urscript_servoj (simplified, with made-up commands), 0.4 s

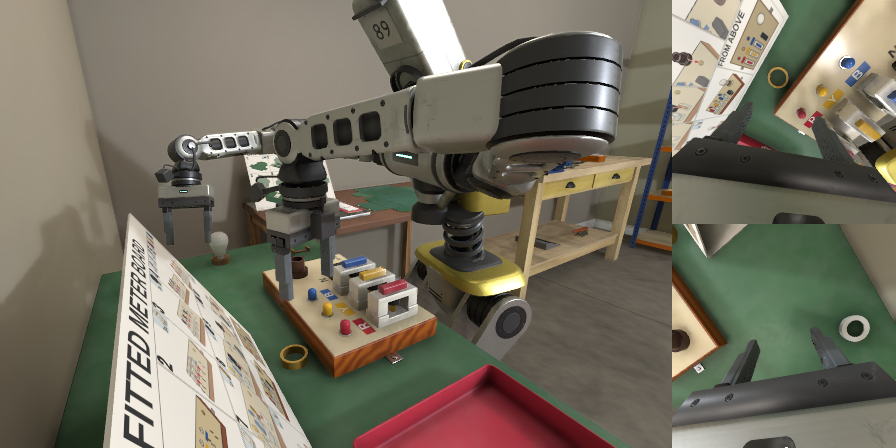R joints 96 22 -99 55 -66 75 -53, 595 -112 934, 4 34 -94, 99 -13 0, 72. L joints 118 53 -113 119 -76 82 7, 379 210 951, 0 0 -100, -81 -59 0, 84. Torso joints 359. Base. Camera 462 669 1183, -26 -92 -29, -96 28 -2
right: servoj([1.6775, 0.3903, -1.7318, 0.9589, -1.1456, 1.3159, -0.9200])
right: rq_move(89)
left: servoj([2.0571, 0.9317, -1.9789, 2.0704, -1.3220, 1.4346, 0.1242])
left: rq_move(61)
set_torso([0.359])
set_base([0.000, 0.000, 0.0000])

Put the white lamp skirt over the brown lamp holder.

right: servoj([1.6113, 0.3681, -1.6901, 0.7867, -1.1237, 1.1812, -0.8270])
